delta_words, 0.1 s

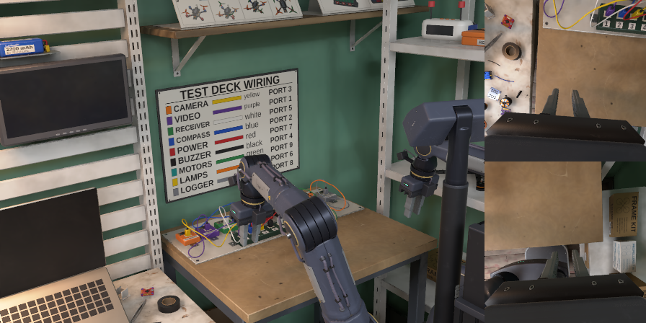R 471 691 1545, -11 98 17, 85 0 53, 27. L -12 692 1407, -11 98 18, 85 0 53, 26. Base. Camera 821, -1 32 95, 100 5 0

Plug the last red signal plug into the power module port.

done
